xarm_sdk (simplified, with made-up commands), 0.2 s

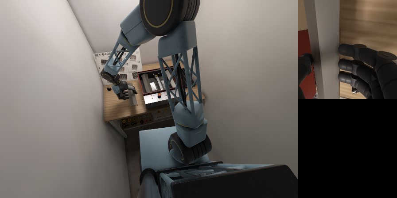R 506 321 104, 3 -19 -98, -14 97 -19, 50, tips 0 -80 174, 30 -7 161, 0 -7 162, -30 -7 162. Base. Camera 9 195 795, 53 -7 -84, -13 -99 0
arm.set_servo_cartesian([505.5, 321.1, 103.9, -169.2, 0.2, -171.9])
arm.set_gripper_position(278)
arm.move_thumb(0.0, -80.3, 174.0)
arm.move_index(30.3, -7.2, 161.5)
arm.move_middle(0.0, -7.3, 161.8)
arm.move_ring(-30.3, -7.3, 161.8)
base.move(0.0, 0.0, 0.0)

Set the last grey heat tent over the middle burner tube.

arm.set_servo_cartesian([523.0, 284.7, 147.7, -168.9, -0.2, -172.0])
arm.set_gripper_position(194)
arm.move_thumb(0.0, -54.9, 177.1)
arm.move_index(30.3, -15.4, 155.3)
arm.move_middle(0.0, -16.5, 155.0)
arm.move_ring(-30.3, -16.5, 154.9)
